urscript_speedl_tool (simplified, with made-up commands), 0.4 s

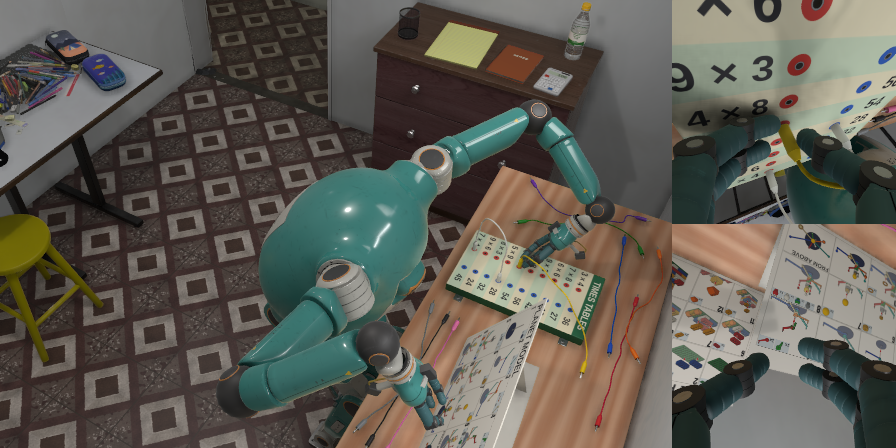R 188 1112 601, 50 86 -4, -1 5 100, 22, tips 0 -20 145, 12 19 147, -12 19 147. L 532 1380 1194, -65 75 -9, -34 -39 -85, 16, tips 0 19 146, 12 -11 145, -12 -18 146. Base. Camera 2193, 0 72 69, 100 0 0

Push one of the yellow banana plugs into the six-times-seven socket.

right: speedl(in_tool([0.000, 0.000, 0.000, 0.00, 0.00, 0.00]), a=5)
right: rq_move(211)
right: set_thumb([0.000, 0.000, 0.000])
right: set_index([0.000, 0.000, 0.000])
right: set_middle([0.000, 0.000, 0.000])
left: speedl(in_tool([-0.003, 0.007, -0.061, 0.00, 0.00, 0.00]), a=5)
left: rq_move(209)
left: set_thumb([0.000, 0.000, 0.000])
left: set_index([0.000, -0.004, 0.003])
left: set_middle([0.000, 0.002, 0.000])
set_base([0.000, 0.000, 0.000])
